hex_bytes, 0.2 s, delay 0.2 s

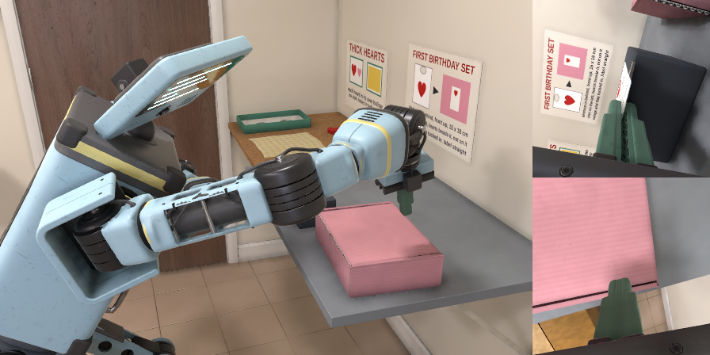R 282 489 1007, 15 96 22, 95 -20 23, 0. L 34 598 1323, 97 0 23, 0 100 0, 3. Base. Camera 672, -1 37 93, 100 4 0

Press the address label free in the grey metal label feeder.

800800800800800800FFF8017D97DF800800800FED800800800
